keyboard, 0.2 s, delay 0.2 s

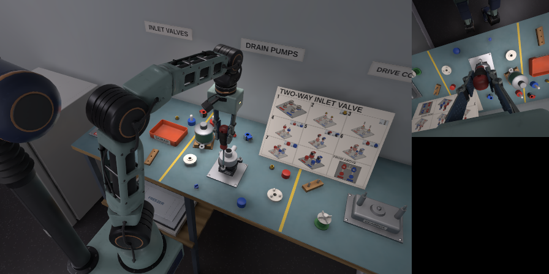R 47 625 690, -1 100 0, -89 -1 46, 31. Base. Camera 868, -1 68 74, 100 2 0

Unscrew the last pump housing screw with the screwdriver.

> d2 q23 x30
